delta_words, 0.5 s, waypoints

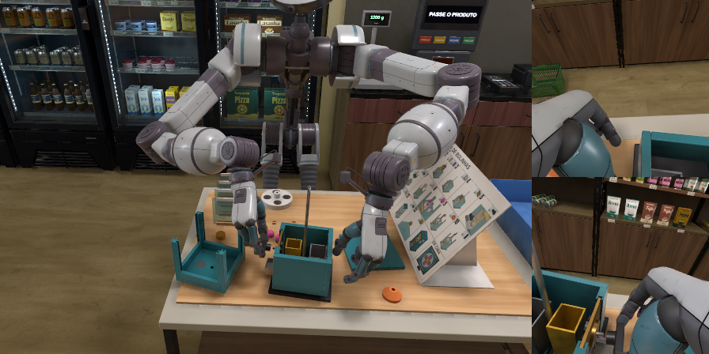R 1 661 792, 36 93 -9, -29 2 -96, 22, tips 15 30 152, 25 87 155, 9 56 79. L 202 661 721, -42 88 22, -24 -34 91, 34, tips 22 -20 154, 21 -96 155, 9 -55 93. Base. Camera 764, 1 50 87, 100 -1 0

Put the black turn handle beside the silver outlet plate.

R down 1 near 1 tipright 5 close 14t507530492i502469490m500500500 L left 1 tipaway 0 open 1t501501500i500501500m500500500
